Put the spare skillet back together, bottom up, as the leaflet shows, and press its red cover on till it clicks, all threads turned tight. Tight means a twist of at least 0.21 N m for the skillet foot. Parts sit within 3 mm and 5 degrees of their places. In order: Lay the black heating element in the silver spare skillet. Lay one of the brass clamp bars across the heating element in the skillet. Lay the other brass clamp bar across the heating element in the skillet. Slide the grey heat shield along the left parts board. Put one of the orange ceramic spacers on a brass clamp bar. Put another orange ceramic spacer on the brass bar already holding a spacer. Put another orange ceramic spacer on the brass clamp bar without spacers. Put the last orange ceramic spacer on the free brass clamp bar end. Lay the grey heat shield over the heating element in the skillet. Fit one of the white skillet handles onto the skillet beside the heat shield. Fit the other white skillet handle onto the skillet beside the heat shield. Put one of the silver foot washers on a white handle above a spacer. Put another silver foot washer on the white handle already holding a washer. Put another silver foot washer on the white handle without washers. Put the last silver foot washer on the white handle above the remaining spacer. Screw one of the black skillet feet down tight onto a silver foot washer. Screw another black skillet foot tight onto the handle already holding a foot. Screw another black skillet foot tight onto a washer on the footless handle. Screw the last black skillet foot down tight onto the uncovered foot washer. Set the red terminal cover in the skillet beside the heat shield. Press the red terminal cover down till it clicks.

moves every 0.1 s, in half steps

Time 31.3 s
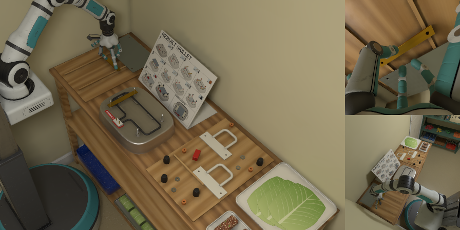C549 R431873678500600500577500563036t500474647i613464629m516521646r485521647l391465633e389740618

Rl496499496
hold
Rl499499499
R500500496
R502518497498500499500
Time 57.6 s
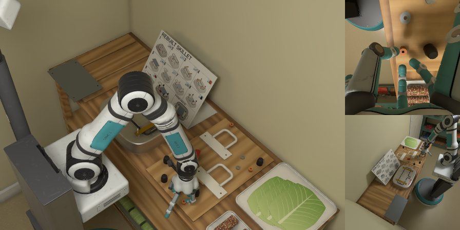C549 R527873467500600500596500472030t500477647i613464629m514518647r486519647l387464629e483719461

R498498499
R498502499
R502518497
R505534496
R504536498
R503530499
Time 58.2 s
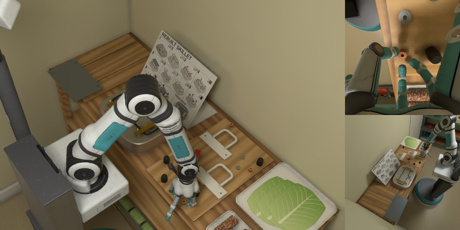C549 R528879467500600500596500472030t500477647i613464629m514518647r486519647l387464629e489723461

R499522497
R498516499
R498508499
hold
hold
Rt500502500m499498500r501499500
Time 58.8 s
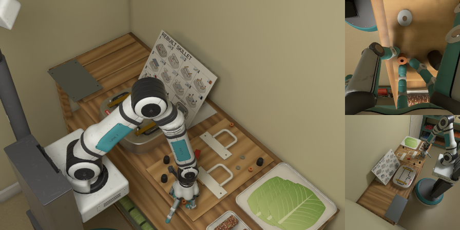C549 R528883467500600500596500472030t500477647i613464629m514518647r486519647l387464629e493725462

Rt500505500m497496500r503496500
hold
Rt500505500m497496500r503496500
Rt500505500m497496500r503496500
Rt500505500m497496500r503496500
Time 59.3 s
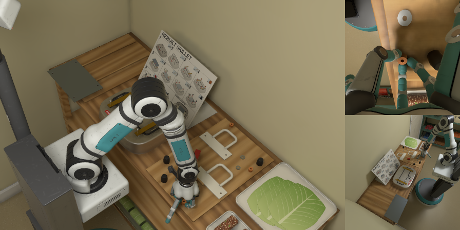C549 R528883467500600500596500472018t500483647i613464629m510514647r490514647l387464629e493725462

Rt500505500m496495500r503495500
Rt500502499m498498499r502498499
Rt500505496i498500502m497496496r503496496l503501503
Rt500508495i494502505m495494495r505494495l506502505
hold
Ri494502505m496495497l506502505
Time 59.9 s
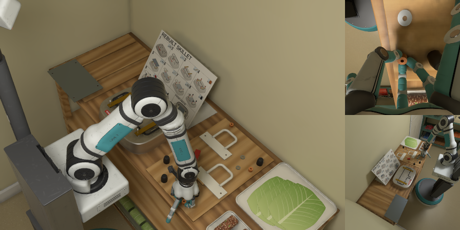C549 R528883467500600500596500472014t500485646i608465633m509512647r491513647l392465633e493725462

Ri494502505l506502505
Ri494502505l506502505
Ri494502504l506502504
Ri494502504l506502504
R498492499i494502504l507502504
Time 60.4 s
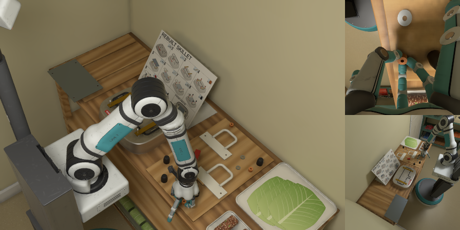C549 R528883467500600500596500472014t500485647i600468640m509512647r491513647l400468639e493725462

R498482499i494502504l507502504
R497472501l507502504
R495462509500496500500l507502503
R491450530500492500500
R484442554500488500500
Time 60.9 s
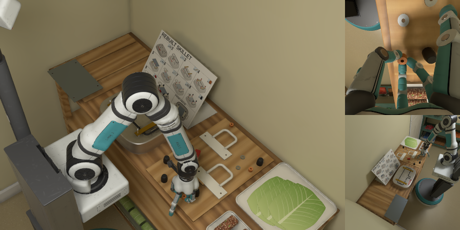C549 R527875470500600500597500475014t500485647i594470643m509512647r491513647l410471644e485720462

R478444580500482500500
R473448596500478500500
R470454604500474500500
R470462608502470501500
R471468611502468501500
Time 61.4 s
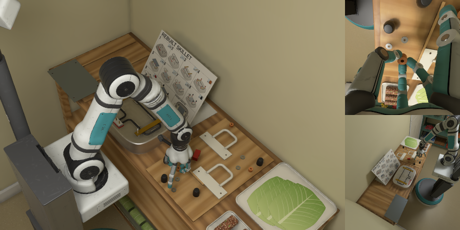C549 R521862494501600499600499494014t500485647i594470643m509512647r491513647l411471645e470714471

R473470612502468501500
R471472611502468501500
R471476611502466501500
R471480611502466501500
R470482612502468501500
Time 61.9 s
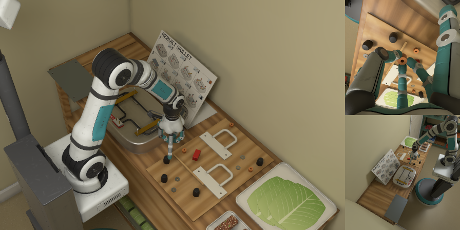C549 R512854528501600499596499528014t500485646i594470643m509512647r491513647l411471645e465715481

R470486612502472501500
R471488611502474501500
R473492603502478501500
R475496592502482501500
R479506569502488501500
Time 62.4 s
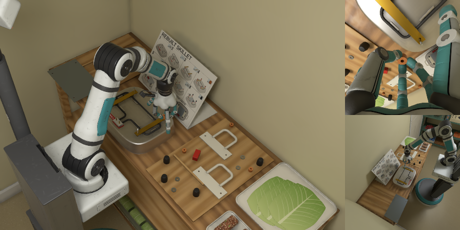C549 R505852556500600499588500548014t500485646i594470643m509512647r491513647l411471645e464720495

R486512547502494501500
R494508522502496501500
hold
R499498497
hold
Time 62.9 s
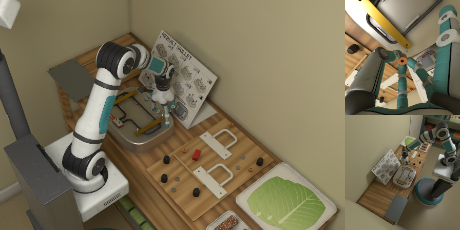C549 R503854565500600500585500553014t500485646i594470643m509512647r491513647l411471645e465723499

R500500500
R500508507
R500516512
R499518509
R498514503
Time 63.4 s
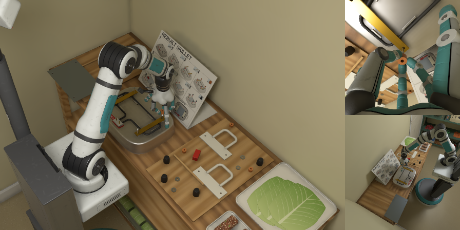C549 R503857568500600500585500553014t500485646i594470643m509512647r491513647l411471645e466726502

R500510500
R499508497
R500510496
R500514496
R499520497
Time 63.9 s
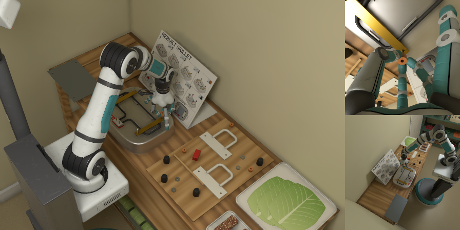C549 R503861568500600500585500553014t500485646i594470643m509512647r491513647l411471645e467727504

R499524497
R499526497
R499524497t500506497m496496498r503496498
R501514498t500502499m499499499r501499499
Rt500499500m500500499r500501500
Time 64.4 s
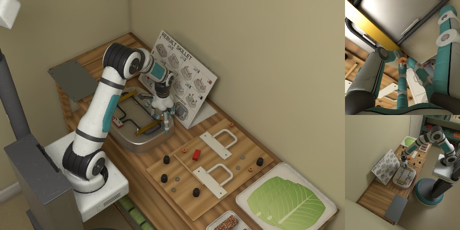C549 R503867568500600500585500553016t500485647i594470643m509513647r490513647l411471645e468730507

R500498496m501500500
Rt500499500m501501500r500501500
Rt500499500r499501500
Rt500497500i502499499m502503500r498502500l497499499
Rt500495500i508497495m503505500r497504500l490497495
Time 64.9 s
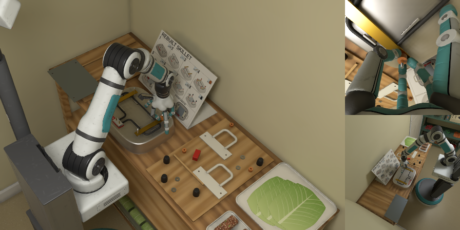C549 R503867568500600500585500553021t500482647i595469643m511514647r489515647l410471644e468730507

Ri513496491r498503500l487496493
Ri511496491l487496492
Ri506498495m500501500l488496491
Ri504499497l490497492
Ri505499496l492497494
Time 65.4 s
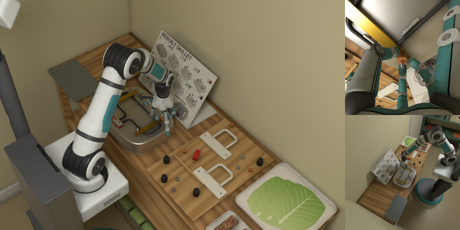C549 R503867568500600500585500553028t500478647i605466636m513518647r487518647l392465633e468730507

hold
Rl497499498
Ri504499496
Ri504498496
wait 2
Ri503499497
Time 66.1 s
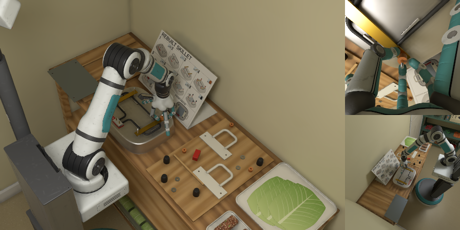C549 R503867568500600500585500553028t500478647i611464631m513518647r487518647l388464630e468730507

hold
R500498496
hold
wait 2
R499480497
R501466494500502500500
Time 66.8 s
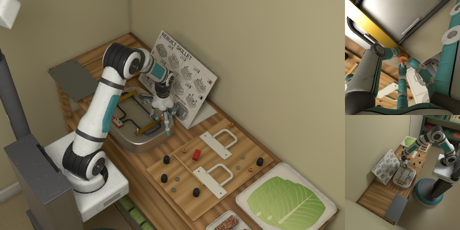C549 R503866568500600500585500553028t500478647i611464631m513518647r487518647l388464630e468730506

R514468476501510498500
R531480456501522498500t500499500r499501500
R548496436500538500500m501501500
R558510423500552500500t500499500
R558518423500558500500
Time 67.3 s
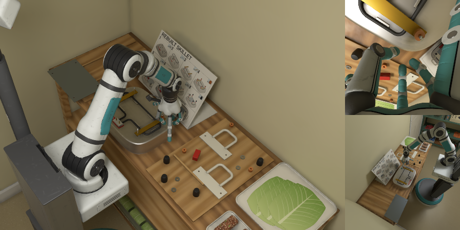C549 R513863555500600500596500527030t500477647i611464631m513519647r487519647l388464630e471726499

R554518425500560500500
R554524425500558500500
R553528424500552500500
R543530440498540499500
R530530457499524497500
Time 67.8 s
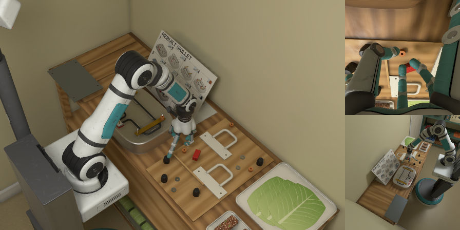C549 R527870535500600500597500477030t500477647i611464631m514519647r486519647l388464630e481727493

R515518479501510498500
R502504492
hold
hold
R499518497
